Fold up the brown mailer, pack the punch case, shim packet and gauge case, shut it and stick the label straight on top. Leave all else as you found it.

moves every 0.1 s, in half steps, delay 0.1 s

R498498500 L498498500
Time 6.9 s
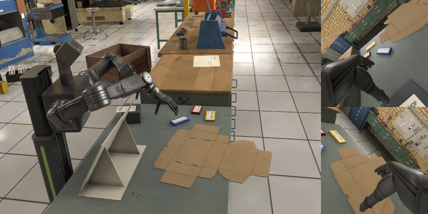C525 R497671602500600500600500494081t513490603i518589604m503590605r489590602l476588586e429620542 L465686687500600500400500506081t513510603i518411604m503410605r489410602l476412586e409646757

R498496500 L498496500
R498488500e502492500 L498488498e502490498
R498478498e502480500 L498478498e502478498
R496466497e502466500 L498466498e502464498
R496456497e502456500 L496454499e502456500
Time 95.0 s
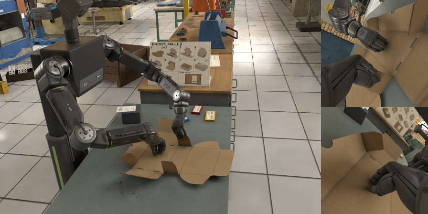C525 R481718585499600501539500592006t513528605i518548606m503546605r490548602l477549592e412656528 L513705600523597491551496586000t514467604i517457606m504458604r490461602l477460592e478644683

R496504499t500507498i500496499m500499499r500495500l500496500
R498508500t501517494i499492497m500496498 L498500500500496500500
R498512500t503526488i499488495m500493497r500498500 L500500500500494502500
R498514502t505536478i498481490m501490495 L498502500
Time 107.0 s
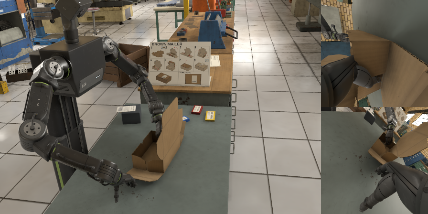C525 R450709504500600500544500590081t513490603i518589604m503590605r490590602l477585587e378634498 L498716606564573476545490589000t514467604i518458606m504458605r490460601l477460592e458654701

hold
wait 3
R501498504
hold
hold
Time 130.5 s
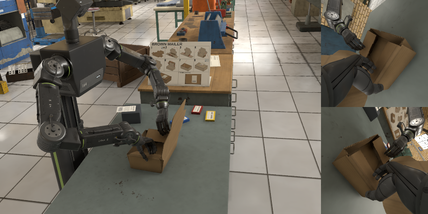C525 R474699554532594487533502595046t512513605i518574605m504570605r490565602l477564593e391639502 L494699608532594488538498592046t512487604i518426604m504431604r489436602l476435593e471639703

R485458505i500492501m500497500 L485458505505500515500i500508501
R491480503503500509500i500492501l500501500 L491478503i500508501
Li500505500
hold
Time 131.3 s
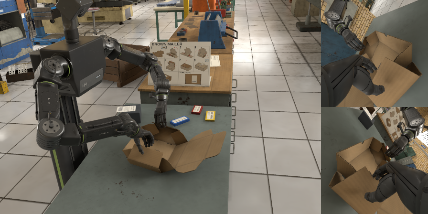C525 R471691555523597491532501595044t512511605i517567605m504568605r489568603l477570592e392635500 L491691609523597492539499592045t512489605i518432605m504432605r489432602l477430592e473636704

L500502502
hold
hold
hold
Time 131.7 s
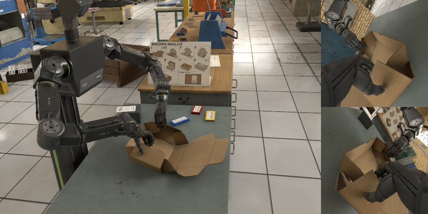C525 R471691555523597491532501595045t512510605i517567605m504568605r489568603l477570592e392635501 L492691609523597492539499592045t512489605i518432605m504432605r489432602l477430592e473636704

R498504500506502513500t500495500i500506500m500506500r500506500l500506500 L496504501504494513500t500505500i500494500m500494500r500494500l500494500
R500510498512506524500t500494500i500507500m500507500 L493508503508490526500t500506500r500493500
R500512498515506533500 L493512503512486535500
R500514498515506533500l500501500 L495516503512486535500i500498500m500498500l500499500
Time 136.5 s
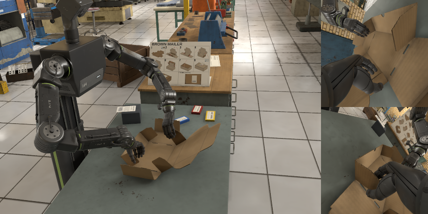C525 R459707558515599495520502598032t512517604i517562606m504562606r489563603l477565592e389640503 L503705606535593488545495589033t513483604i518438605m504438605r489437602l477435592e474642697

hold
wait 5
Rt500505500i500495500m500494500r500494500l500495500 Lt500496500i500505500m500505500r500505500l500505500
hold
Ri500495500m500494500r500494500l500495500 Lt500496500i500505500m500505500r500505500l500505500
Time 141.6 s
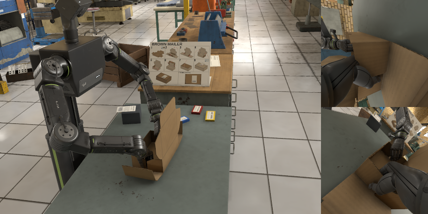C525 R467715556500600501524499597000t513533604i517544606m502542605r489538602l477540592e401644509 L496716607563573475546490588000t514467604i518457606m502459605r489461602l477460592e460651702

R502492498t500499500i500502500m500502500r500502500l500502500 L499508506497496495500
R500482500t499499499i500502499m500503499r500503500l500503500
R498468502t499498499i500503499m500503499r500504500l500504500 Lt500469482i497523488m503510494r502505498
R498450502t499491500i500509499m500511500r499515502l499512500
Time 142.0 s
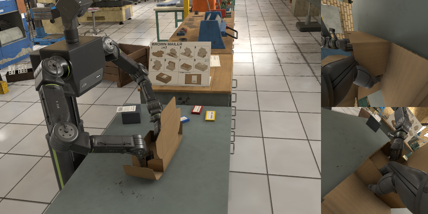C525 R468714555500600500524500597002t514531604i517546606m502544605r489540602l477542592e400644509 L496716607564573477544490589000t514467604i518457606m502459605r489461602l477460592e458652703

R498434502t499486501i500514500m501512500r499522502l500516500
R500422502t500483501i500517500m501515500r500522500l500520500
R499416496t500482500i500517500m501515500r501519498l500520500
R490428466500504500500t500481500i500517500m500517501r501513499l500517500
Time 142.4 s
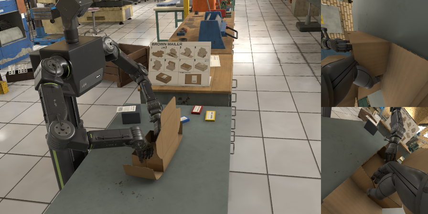C525 R468704556500600500524500597027t512518604i517559605m503557605r488560604l477558592e399640505 L496715607564573477544490589000t514468604i518458606m502459605r490461603l477460592e458652703

R480442430500506500500t500482500i500517500m500519500r501517499l500518496
R470454402500508500500t500483499i500518500m500521500r500517500l500515494e448454463
R466458389500508502500t500488499i500513499m500517500r500516499l501509496e443450464
R463464384500510502500
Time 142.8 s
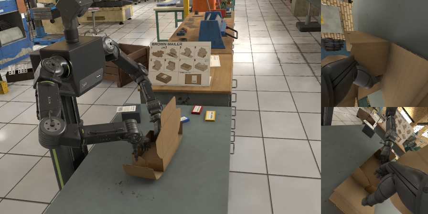C525 R465692545501600500527500596072t513496604i518582605m503580606r490581603l477580590e393633499 L496715607564573477544490589000t514468604i518458606m502459605r490461603l477460592e458652703

R464472382500510502500l499505497
R461490384500510500500l499504498
R460514390500508500500
R466554415500508500500
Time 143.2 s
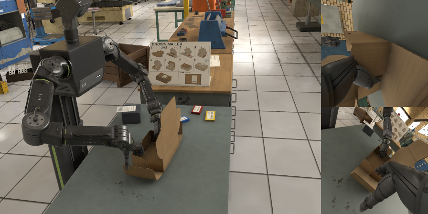C525 R458687524500600500533500595081t513490603i518589604m503590606r489590602l477586587e382625495 L496715607564573477544490589000t514468604i518458606m502459605r490461603l477460592e458652703

R475588443498508502500
R484606473498510502500
R491606494498510502500 L499508504
R497590508498510500500e515536517
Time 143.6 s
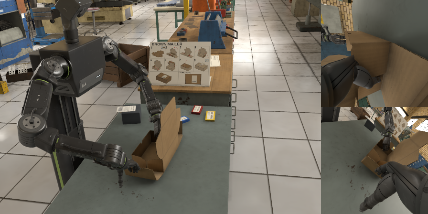C525 R453700512500600501537499593081t513489603i518589604m503590606r489590602l476588586e380628496 L496715607564573477544490589000t514468604i518458606m502459605r490461603l477460592e458652703

R500570512498508500500
R500542510
hold
hold
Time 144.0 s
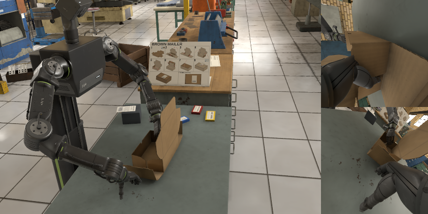C525 R453714513500600500542500591081t513489603i518589604m503590606r489590602l476588586e382634499 L496715607564573477544490589000t514468604i518458606m502459605r490461603l477460592e458653703

hold
Lt499469482r501505497
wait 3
R501498504
hold
hold
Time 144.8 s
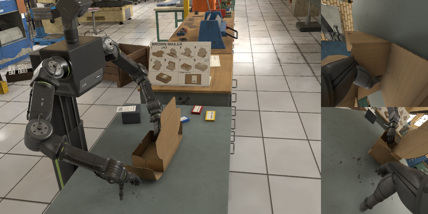C525 R453714513500600500542500591081t513489603i518589604m503590606r489590602l476588586e382634499 L496716607564573477544490589000t513468604i518458605m502459605r490461602l477460592e458653703

R500498502500502500500
hold
hold
hold
hold
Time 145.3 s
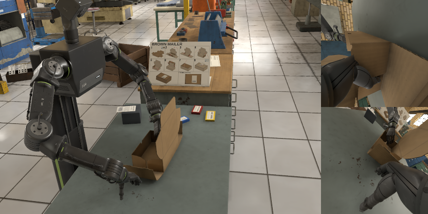C525 R453714513500600500543500590081t513489603i518589604m503590606r489590602l476588586e382634499 L496716607564573477544490589000t513468604i518458605m502459605r490461602l477460592e458653703

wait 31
R516506539
R530510572500498500500
R533500579
R524482561
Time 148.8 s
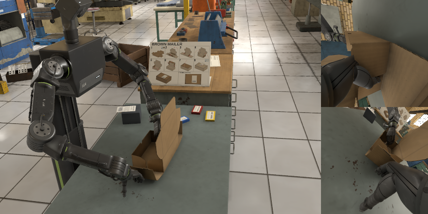C525 R457715522500600500542500591081t513489603i518589604m503590606r489590602l476588586e385637500 L496716607564573477544490589000t513468604i518458605m502460605r490461602l477460592e458653703

R518462548500498498500m501500499
R516450547500496498500 Lr500503498
R517448552500496500500m501505498
R521450556500496500500m500504499
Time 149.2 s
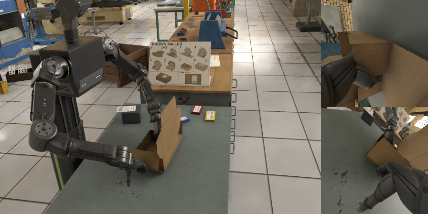C525 R460708530500600500541500591081t513489603i518589604m503588605r489590602l476588586e386635499 L496716607565573477543490590000t513468604i518458605m502460604r490462602l477460592e458653703

R522458561500496500500e525490498 Lr500501499
R522464561500496500500m500503499
R519466554500496500500
R516466547
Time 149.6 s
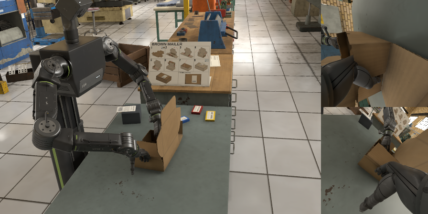C525 R464702539500600500539500592081t513489603i518589604m503589605r489590602l476588586e389634499 L496716607565573477543490590000t513468604i518458605m502460604r489462601l477460592e458653703

R516470545500498500500m500504500
R518478548500498500500
R519488552i500503499 Lt498468482i498523487m502508495r501503499
R517496552i500505498m500507499
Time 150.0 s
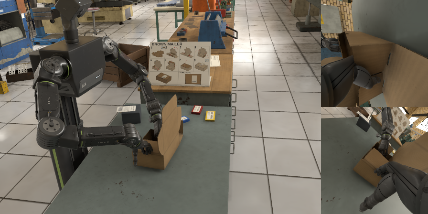C525 R467697547500600499538501593081t513489603i518585606m504585606r490588602l476588586e393634500 L496716607565572476543490590000t513469604i518458606m503462604r490463601l477460592e458653703

R513500541i500507497m500509498r500503500 Lm501505497
Ri500509497m499512498r500505499
Ri499512496m499514497r499507499
Ri499514495m498516497r499509498
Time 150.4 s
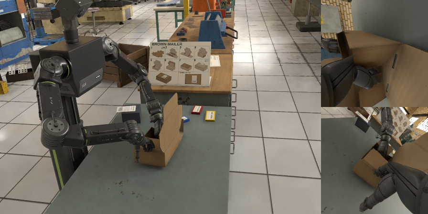C525 R468697551500600499538501593080t513490603i518581607m504582606r490585603l476588586e396635501 L497715608566571477543490590000t513469604i517457606m503463603r490465600l477460592e457653703

Ri499515494m498517496
Ri499516494m498518496r498510497
Ri499516493m498518496r498510497 Lt504465480i499521489r500501500
Ri499516493m497519496r498510497
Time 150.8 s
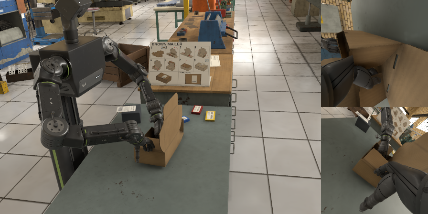C525 R468697551500600499538501593081t513490603i518584606m504585606r490587603l476588586e396635501 L497715608566571477543490590000t514470604i516457606m503463603r490465600l477460592e457653703

Ri499517493m497519495
Ri500504498m499506498r500502499 Lt503468482m502506496
Ri501495502m500498500r501495501
Ri501491504m501494502
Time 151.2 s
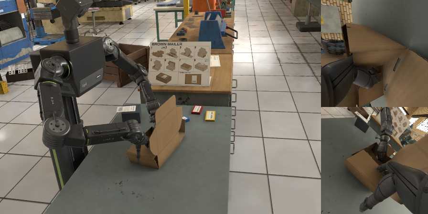C525 R469697553500600500538500593081t513489603i517597600m502602602r489595601l476588586e397635502 L496716608565572476543490590000t515468604i517457606m502462604r490465601l477460592e457653703

Rm501493502r501496501
Rm501493502r500498501
Rm501493502
Rm501494501 Lt502468482m502507495r501502499
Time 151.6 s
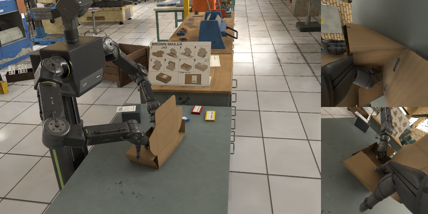C525 R469697553500600500538500593081t513489603i518590604m503594604r490590602l476588586e397635502 L496716608565572476543490590000t515468604i517457606m502462604r490465601l477460592e457653703

hold
Rm501497500
Rm501499501
hold
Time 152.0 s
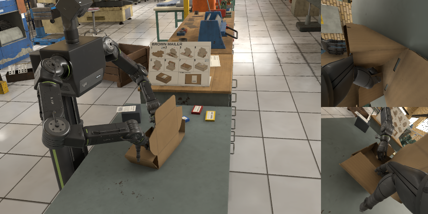C525 R469697553500600500538500593081t513490603i518590604m504588605r489590602l476588586e397635502 L496716608565572476543490590000t515468604i517457606m503461603r490465601l477460592e457653703

hold
hold
Rm500501500
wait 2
Rm499501499
hold
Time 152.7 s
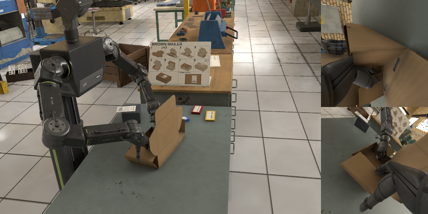C525 R469697553500600500538500593081t513490603i518590604m504588606r489590602l476588586e397635502 L496716608565572476543490589000t515468604i517457606m503461603r491465601l477460592e457653703

Rm499502499
hold
hold
Rm500501500
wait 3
Rm501500501
hold
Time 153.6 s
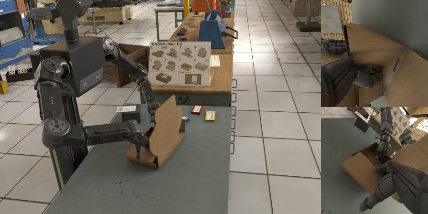C525 R469697553500600500538500593081t513490603i518590604m503590605r489590602l476588586e397635502 L496716608565572476543490589000t515468604i517457606m503461603r491465601l477460592e457653703

Lm501508495r501503498
hold
Rm500499500
Lt502469483i498522489r500502499
hold
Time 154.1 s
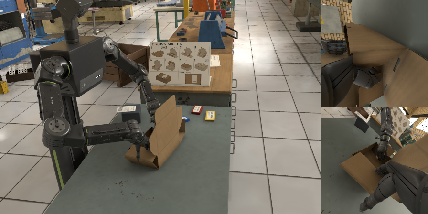C525 R469697553500600500538500593081t513490603i518590604m504590606r489590602l476588586e397635502 L496716608565572476543490589000t515468604i517457606m503461603r491465600l477460592e457653703

hold
hold
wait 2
Rm500500499
hold
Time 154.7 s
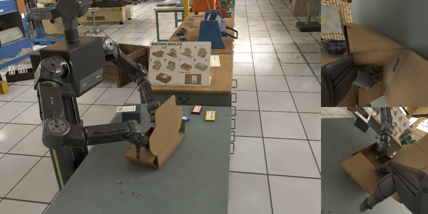C525 R469697553500600500538500593081t513490603i518590604m503589606r489590602l476588586e397635502 L496716608565572477543490590000t515468604i517457606m503462603r490465600l477460592e457653703

hold
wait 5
Rm500501501
Lr501503498
hold
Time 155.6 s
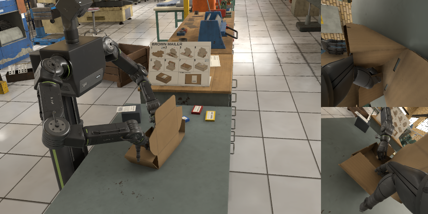C525 R469697553500600500538500593081t513490603i518590604m503590605r489590602l476588586e397635502 L496716608565572477543490590000t515468604i517457606m503462603r491465600l477460592e457653703

hold
hold
Lr500502499
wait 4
Rm500501499
hold
hold
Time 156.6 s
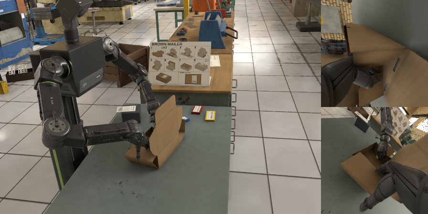C525 R469697553500600500538500593081t513490603i518590604m503590606r489590602l476588586e397635502 L496716608565572477543490590000t515468604i517457606m503462603r490466600l477460592e457653703

hold
hold
Rm500499500
Lr501503498
hold
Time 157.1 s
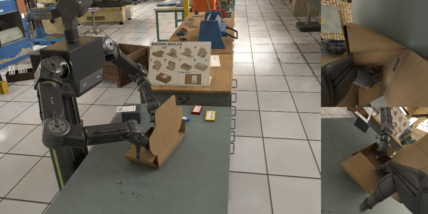C525 R469697553500600500538500593081t513490603i518590604m503590605r489590602l476588586e397635502 L496716608565572477543490590000t515468604i517457606m503462603r491466600l477460592e457653703

Rm500500501
hold
hold
hold
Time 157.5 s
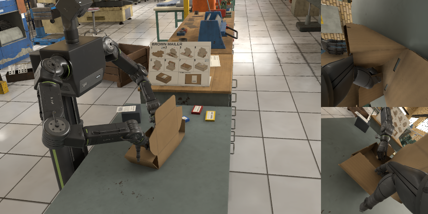C525 R469697553500600500538500593081t513490603i518590604m503590606r489590602l476588586e397635502 L496716608565572477543490590000t515468604i517457606m503462603r491466600l477460592e457653703

hold
hold
Lm501508494r500502498
hold
hold
hold
Rm500500499
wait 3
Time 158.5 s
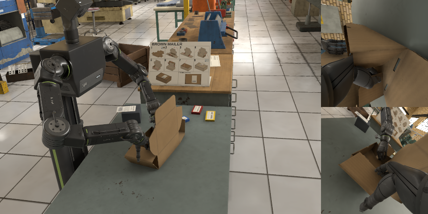C525 R469697553500600500538500593081t513490603i518590604m503589605r489590602l476588586e397635502 L496716608565572477543490590000t515468604i517458606m504462603r490465600l477460592e457653703

hold
hold
hold
hold
Rm499501501
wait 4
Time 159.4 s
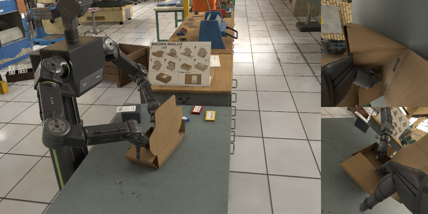C525 R469697553500600500538500593081t513490603i518590604m503590606r489590602l476588586e397635502 L496716608565572477543490590000t515468604i517458606m504462603r490465600l477460592e457653703

hold
Rm501500500
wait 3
Rm500500499
hold
Rm500500499
hold
hold
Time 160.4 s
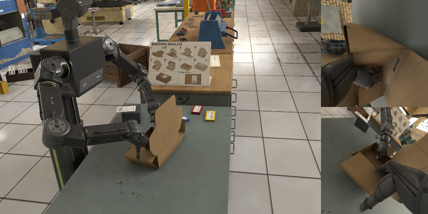C525 R469697553500600500538500593081t513490603i518590604m503590605r489590602l476588586e397635502 L496716608565572477543490590000t515468604i517458606m504462603r490465600l477460592e457653703

hold
Rm500500501
hold
hold
hold
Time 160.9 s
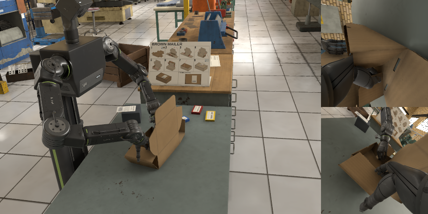C525 R469697553500600500538500593081t513490603i518590604m503590605r489590602l476588586e397635502 L496716608565572477543490590000t515468604i517458606m504462603r490465600l477460592e457653703

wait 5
Li498522488m501509494r501502499
hold
hold
Lr500501499
hold
hold
hold
hold
Rm500500499
hold
hold
Rm500501500
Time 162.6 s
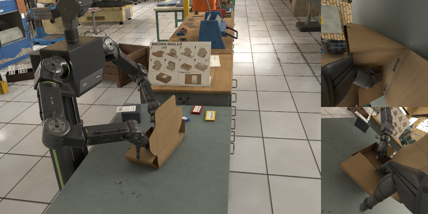C525 R469697553500600500538500593081t513490603i518590604m503589605r489590602l476588586e397635502 L496716608565572477543490590000t515468604i517458606m504462603r491465600l477460592e457653703

hold
hold
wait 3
Rm500500501
hold
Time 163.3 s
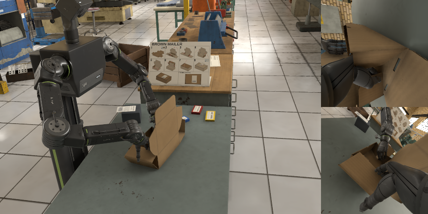C525 R469697553500600500538500593081t513490603i518590604m503590605r489590602l476588586e397635502 L496716608565572477543490590000t515468604i517458606m504462603r491465600l477460592e457653703

hold
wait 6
Rm499500499
hold
hold
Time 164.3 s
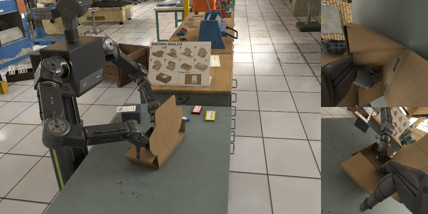C525 R469697553500600500538500593081t513490603i518590604m503590606r489590602l476588586e397635502 L496716608565572477543490590000t515468604i517458606m504462603r491465600l477460592e457653703

Rm500501500
hold
hold
hold
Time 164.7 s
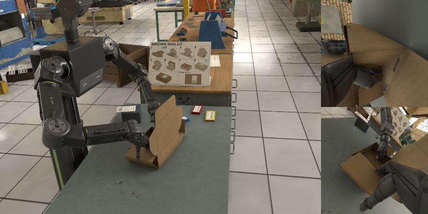C525 R469697553500600500538500593081t513490603i518590604m503590605r489590602l476588586e397635502 L496716608565572477543490590000t515468604i517458606m504462603r491465600l477460592e457653703

Rm501500500
hold
R496500501504506499500t500510501i500490501m501494500r500494500l500496502
R491504505509518495500t500515501i500485501m500488500r500489500l500492504
R488506508514530492500t500510501i500490501m500487500r500489500l500492504
R486508510516536491500t500505500i500494500m500494500r500490500
R486510508522528490500t500503500m500495500r500496500l501495502
